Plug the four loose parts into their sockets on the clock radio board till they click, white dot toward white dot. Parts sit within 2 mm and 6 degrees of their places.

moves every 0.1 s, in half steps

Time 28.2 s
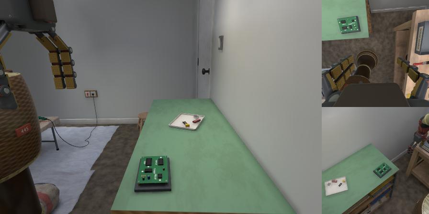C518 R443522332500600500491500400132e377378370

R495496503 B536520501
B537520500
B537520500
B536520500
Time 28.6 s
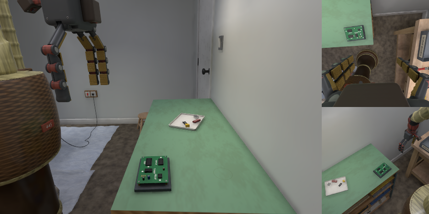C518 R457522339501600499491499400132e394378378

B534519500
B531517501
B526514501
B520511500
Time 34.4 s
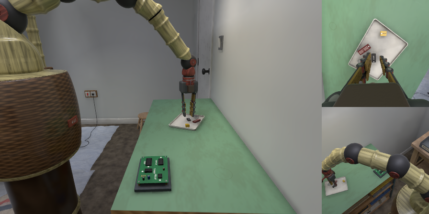C518 R532590489500600500401500484029e463447458

R505498510501504498500
hold
hold
hold
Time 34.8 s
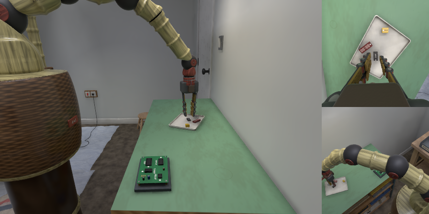C518 R533590490501600500401501486029e463448458

R496506499500502500500
R496514499
R496520499500502500500
R498520499
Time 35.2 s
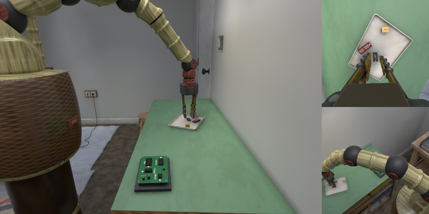C518 R533594491501600500401501487029e463451459

R496518499
R497508497
R499500497
hold
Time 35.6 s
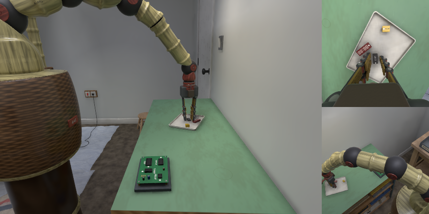C518 R533597491501600500401501487029e464454459

hold
R496496499
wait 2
R499496497502500501471
R499494497
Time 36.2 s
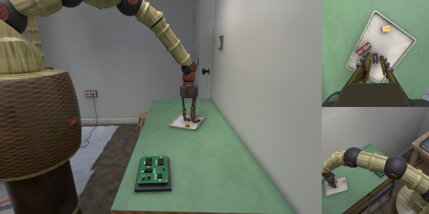C518 R533597491500600500401501487029e464454459

hold
hold
R496496499
hold
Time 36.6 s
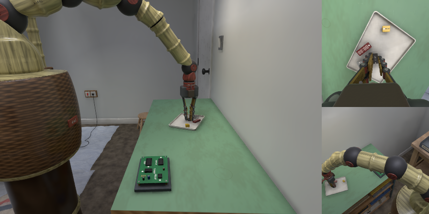C518 R533597491500600501401500487016e464454459

hold
hold
hold
hold
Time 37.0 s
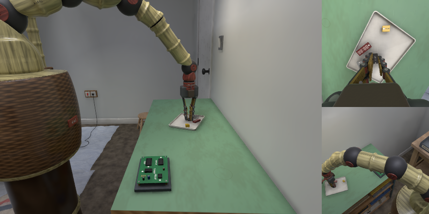C518 R533597491500600501401500487016e464454459

hold
hold
R497492497
R497484497
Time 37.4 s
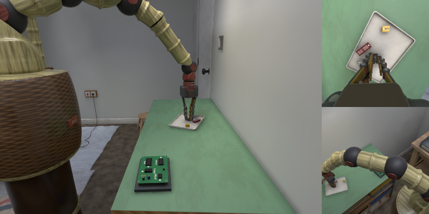C518 R533597491500600500401500487015e464453458

R497464497
R494448492501494498500
R484440470500476500500
R470444442499456502500
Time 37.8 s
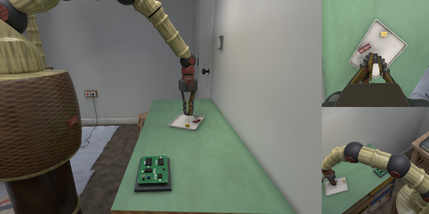C518 R532588488501600501402501479015e462444457

R460458416500434500500
R451476398498420499500
R447490391497414501500
R447494391497410501500
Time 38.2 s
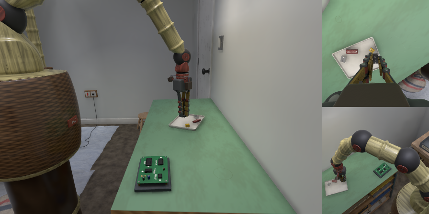C518 R521582464502600501435502424015e459430446

R446498392499410502500
R446498392497410501500
R445498390498410499500
R445496390498410499500
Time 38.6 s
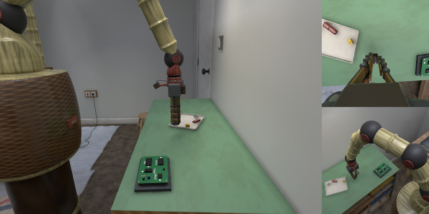C518 R509582441502600501497501400015e457422432

R445496390498412499500
R447496391497412501500
R447498391497410501500
R447498391498410499500
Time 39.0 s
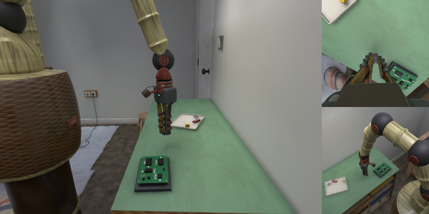C518 R498582417502600501560500420015e454417417

R445498390498410499500
R447496391498410499500
R448500395497414501500
R453504403497420501500
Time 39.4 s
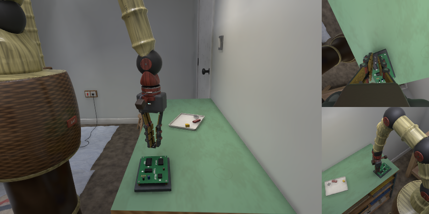C518 R486582394501600501596499473015e450415401

R465516426498440499500
R477526453498462499500
R488524477497480501500
R497516495
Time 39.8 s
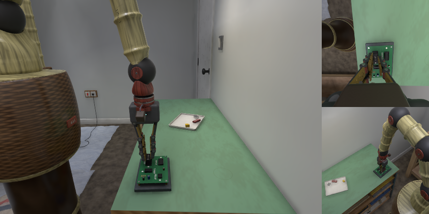C518 R482588385501600500600499499015e450418393

Re516512497
hold
hold
hold
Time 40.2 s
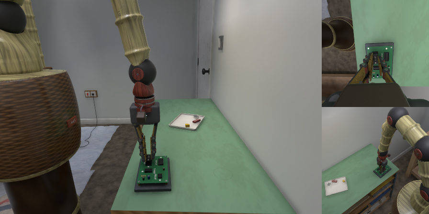C518 R482588385501600500600499499015e451419393

hold
hold
R500500500
hold
R497498501
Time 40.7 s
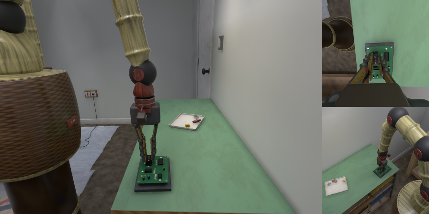C518 R482589385501600500600499499015e451419393

hold
hold
hold
R498500499
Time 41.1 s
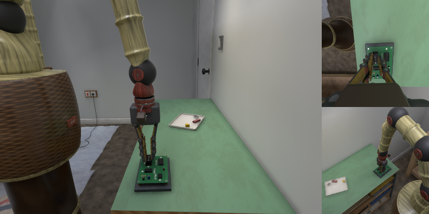C518 R482588385501600500600499499015e451419393

R496504499
R496506499
R498506499
R498506499
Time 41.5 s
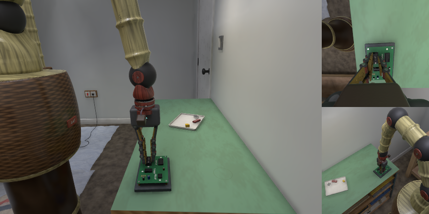C518 R482590385501600500600499499015e452421392

R497504501
hold
hold
hold
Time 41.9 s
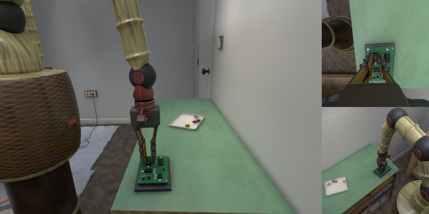C518 R482591385501600500600499499015e452421393

hold
R496502499
R496506499
R496510501
R496514501
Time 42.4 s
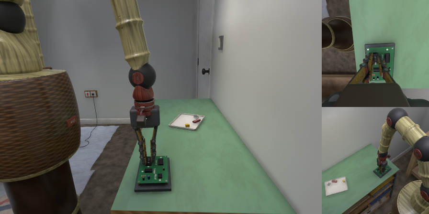C518 R482591385501600500600499499015e452421392

R494516500
R494516500
hold
hold
R496510501
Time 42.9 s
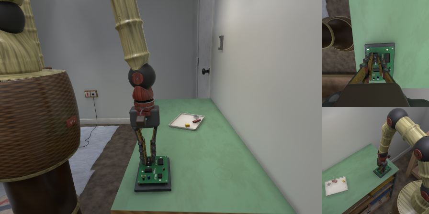C518 R482591385502600500600498498015e453422392

R498502499
R498498499
R498494499
hold
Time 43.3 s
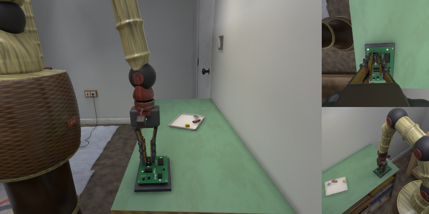C518 R482591385501600500600499498015e452421393

hold
R498492499500500500510
R500492500500500500507
hold
hold
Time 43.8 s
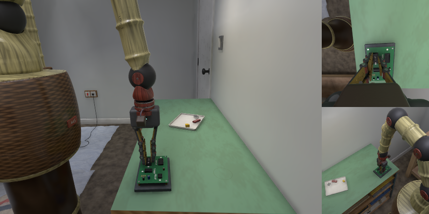C518 R482591385501600500600499498015e452421393

hold
hold
R496496501
R496490499
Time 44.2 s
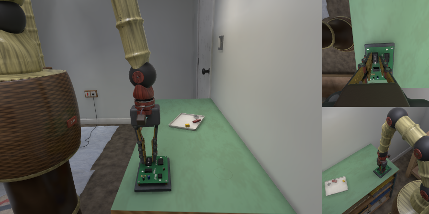C518 R482590385501600500600499498023e452421393

R499480502
R503466509
R516464530500496500509
R531476560500492500500
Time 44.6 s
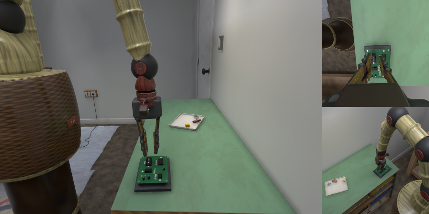C518 R485584390501600500600499500023e450416396

R547488589500490500500
R558494607500490500500
R563496613502488501500
R562498614502486501500
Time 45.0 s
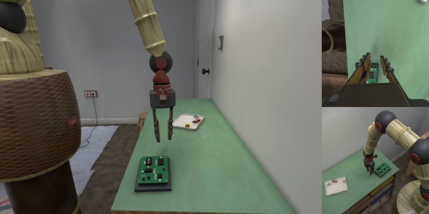C518 R498584413500600499600500509032e454418411

R563496613503486499500
R563496613503488499500
R563496613503488499500
R563496613503486499500
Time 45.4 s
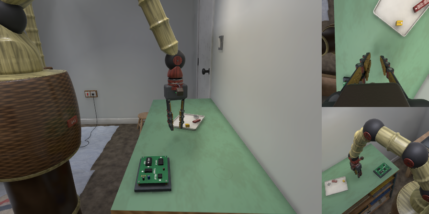C518 R512583438500600499598500518032e458423428

R563496613503486499500
R563498613503488499500
R563496613503488499500
R563496613503488499500
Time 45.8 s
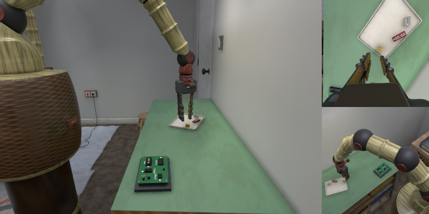C518 R526583463500600500596500528032e461432442

R563498613503488499500
R563504613501486498500
R559512605501486496500
R553526597503488497500
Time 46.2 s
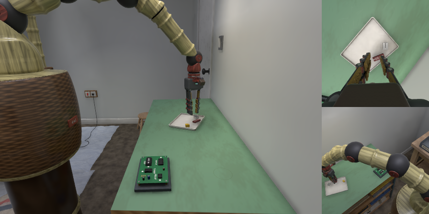C518 R540586488501600499593500537032e464447455

R539530574503492499500
R522522543503496499500
R510508516
hold
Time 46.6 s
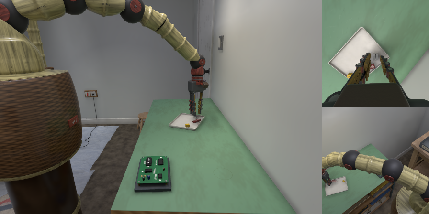C518 R545591497500600500592500540032e466461460

hold
hold
hold
R500506500
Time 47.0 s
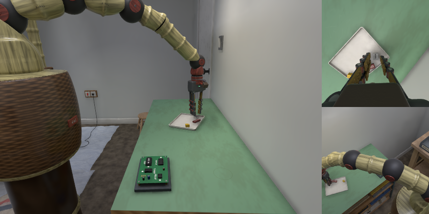C518 R545591497501600500592499540032e466460460

R500512500
R496516499
R496518499501498498468
R496514499
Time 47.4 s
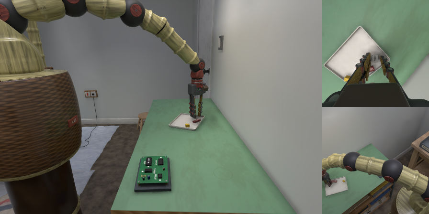C518 R545595497501600500592499540032e466464460

R496506499
hold
R497498497
hold
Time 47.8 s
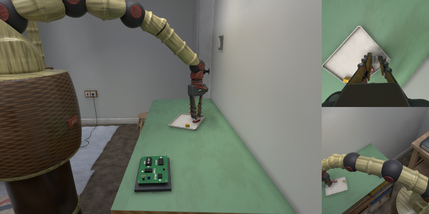C518 R545596497501600501591498541024e466465460

hold
hold
hold
hold
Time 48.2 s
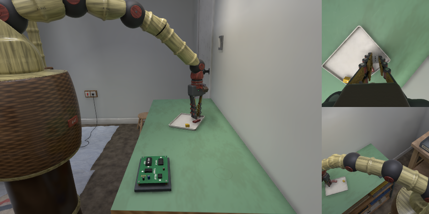C518 R546597497501600501591499541019e466466460

hold
hold
R495494496
hold
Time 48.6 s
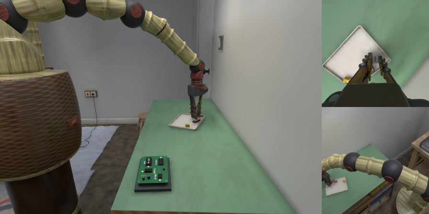C518 R545596497501600500591499541019e466465460

hold
hold
R496490499
R497482497
R497466497500502500500
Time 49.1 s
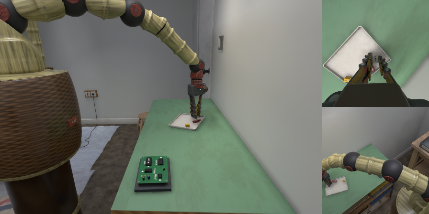C518 R545595497502600501591498541019e466464460

R493450489500504500500
R481442467500514500500
R468444442499526502500
R454458414499538502500
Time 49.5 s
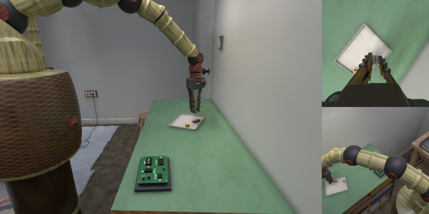C518 R542585490502600501595498530019e464449456

R444474392499548502500
R441488384499554502500
R441494384499554502500
R439498384499554502500
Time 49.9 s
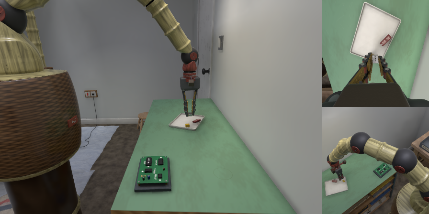C518 R531582469502600501600498497019e461433444

R439498384499554502500
R441496384497552501500
R441496382497552501500
R439496382499554502500
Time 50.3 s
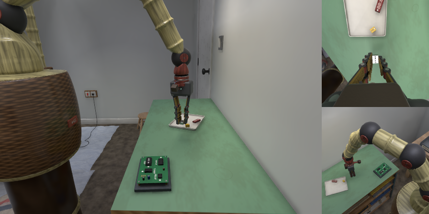C518 R517582441502600500589498454019e458424430

R439498384499554502500
R439498384497552501500
R439498384497552501500
R441496384500554500500
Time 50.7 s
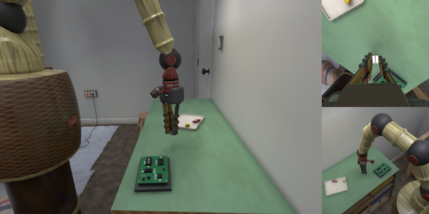C518 R504582416502600500563499422019e455419415

R441496384500554500500
R441496384497554501500
R441498384497552501500
R444500387497550501500
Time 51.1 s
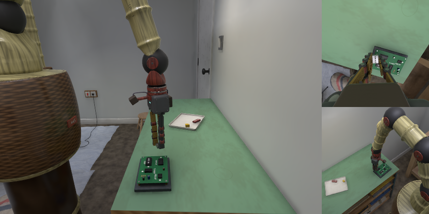C518 R491582390502600500527500404019e450415398

R446506399499546502500
R461516425497534501500
R477524453497522501500
R490522480
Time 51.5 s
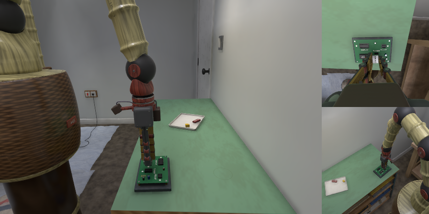C518 R482585373501600500500500400019e448418385

R497514497498502499500
R499504502
hold
R497498501
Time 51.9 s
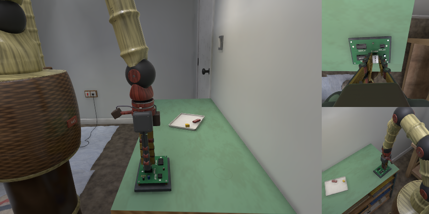C518 R482588373501600499499499400019e448419385

hold
hold
hold
R499496502
R501498503
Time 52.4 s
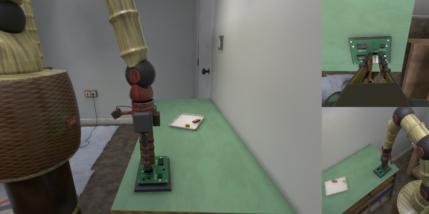C518 R482588373501600499499499400019e449420385

R499498502
hold
hold
R497500501
